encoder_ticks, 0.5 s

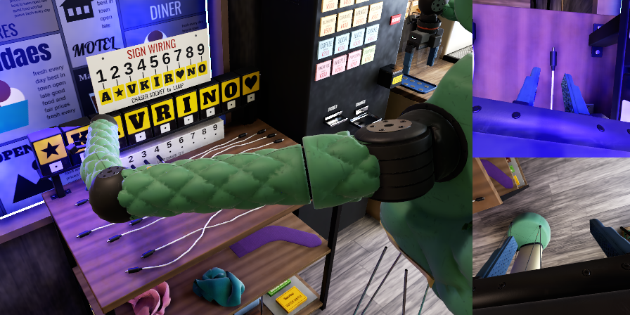R joints 83 82 -70 135 -81 100 -126, 507 -401 366, 0 0 -100, 0 -100 0, 110. L joints 70 55 -82 70 57 -83 103, 889 660 77, 4 42 -91, 99 -11 0, 34. Torso joints 717. Base. Camera -305 800 928, 71 -42 -57, -53 -85 -2
2993,2986,1254,3589,1122,3184,610,110,2848,2676,1114,2850,2699,1103,3224,34,717,0,0,2048

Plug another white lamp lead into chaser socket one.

2993,2986,1254,3589,1121,3184,610,110,2821,2655,1119,2785,2693,1145,3202,34,717,0,0,2048
